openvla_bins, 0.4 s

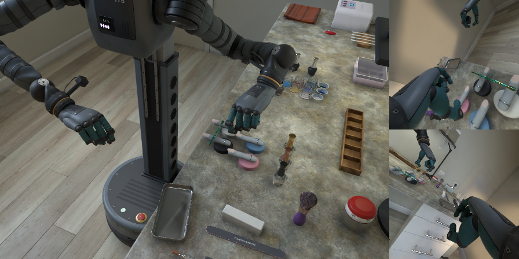R -226 42 824, 44 84 31, 71 -12 -70, 8, tips 17 31 106, 18 64 108, 6 44 74, -10 40 66, -21 39 59. L 127 8 847, -6 89 45, 75 -26 61, 28, tips 16 -16 108, 16 -76 108, 6 -43 74, -10 -40 66, -21 -39 60. Camera 639, 4 -76 -65

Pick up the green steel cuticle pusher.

128 128 128 128 128 128 21 128 128 128 128 128 128 128 128 128 128 128 128 128 128 128 118 120 137 136 171 155 27 129 121 128 128 133 128 128 128 128 128 128 128 128 128 128
